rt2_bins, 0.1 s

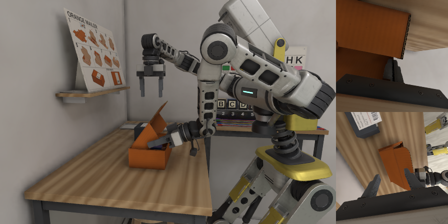R 469 -128 264, -1 0 -100, -94 34 1, 66. L 477 11 95, 89 -26 -37, 28 96 2, 2. Base. Camera 505 743 349, -12 -98 -18, -99 12 1

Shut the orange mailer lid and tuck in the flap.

0 130 133 128 128 129 132 96 128 128 128 128 128 128 255 128 128 128
